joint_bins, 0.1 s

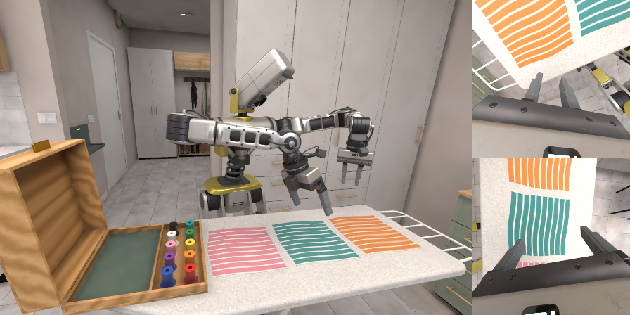R joints 102 22 -100 91 99 -60 -28, 491 22 1013, 18 37 -91, 97 7 22, 110. L joints 118 64 -113 112 102 -88 -5, 401 290 1022, 0 0 -100, -77 -64 0, 34. Torso joints 420. Base. Camera 930 -414 1310, -88 39 -26, 39 92 2

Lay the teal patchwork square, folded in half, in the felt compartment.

127 129 131 127 130 117 137 255 128 128 128 128 128 128 128 79 128 128 128 128
